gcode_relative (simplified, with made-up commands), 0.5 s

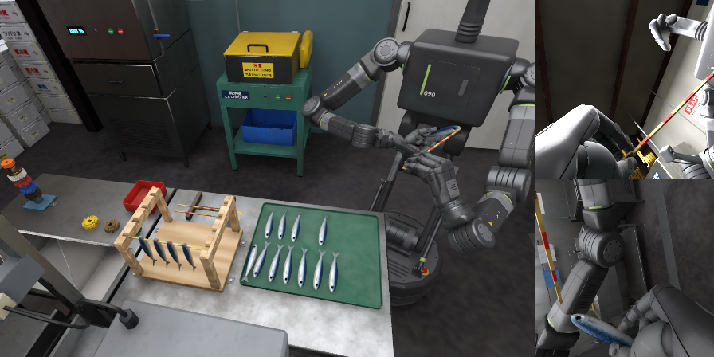R 212 30 270, -75 57 34, 21 69 -69, 6, tips 17 31 124, 15 60 125, 7 45 63, -10 43 56, -22 42 51. L 456 25 330, -40 -90 -17, 25 7 -97, 0, tips 16 -40 124, 21 -55 126, 3 -51 125, -12 -48 121, -28 -49 109. Base. Camera 1167 105 876, -57 -46 -68, -58 81 -7

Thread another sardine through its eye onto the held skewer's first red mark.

T1 G91 G1 X11.1 Y16.5 Z23.3 A1.0 B0.7 C0.6 S0.0
T1 M100 (thumb) -0.5 -13.3 5.0
T1 M100 (index) -3.1 12.0 5.0
T1 M100 (middle) 0.0 0.9 -1.0
T1 M100 (little) -0.4 0.0 -1.1
T2 G91 G1 X0.0 Y0.3 Z0.0
